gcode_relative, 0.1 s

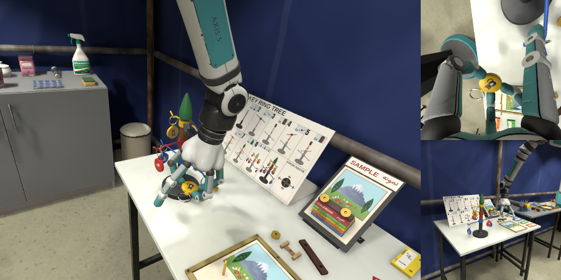R 576 74 902, -17 15 -97, 40 -89 -21, 36, tips 0 -26 132, 97 -31 142, 15 21 131, -16 22 131, -90 -29 145. Base. Camera 268 -303 1291, 61 65 -45, 76 -64 11

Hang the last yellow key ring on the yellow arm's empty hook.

G91 G1 X4.8 Y-1.0 Z9.8 A0.7 B2.1 C-6.0 S21.3
